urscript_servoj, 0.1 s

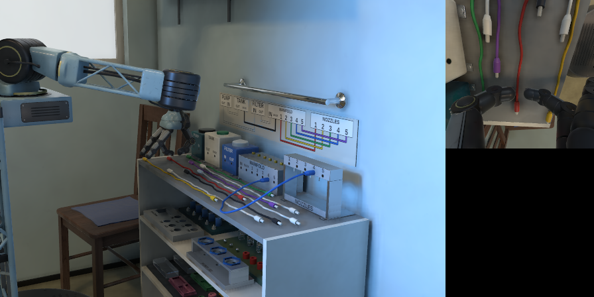R joints 46 99 84 115 80 -88 72, 630 95 39, -2 0 -100, -100 4 2, 14, tips 0 -20 158, 30 125 157, 0 17 160, -30 125 157. Torso joints 539. Camera -273 -1701 491, 52 83 -21, 85 -53 0
servoj([0.7982, 1.7234, 1.4631, 2.0040, 1.4021, -1.5415, 1.2519])
rq_move(231)
set_thumb([0.000, -0.020, 0.158])
set_index([0.030, 0.125, 0.157])
set_middle([0.000, 0.017, 0.160])
set_ring([-0.030, 0.125, 0.157])
set_torso([0.539])

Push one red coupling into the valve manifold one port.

servoj([0.7884, 1.7239, 1.4606, 1.9991, 1.4011, -1.5391, 1.2441])
rq_move(230)
set_index([0.030, 0.124, 0.157])
set_middle([0.000, 0.018, 0.160])
set_ring([-0.030, 0.124, 0.157])
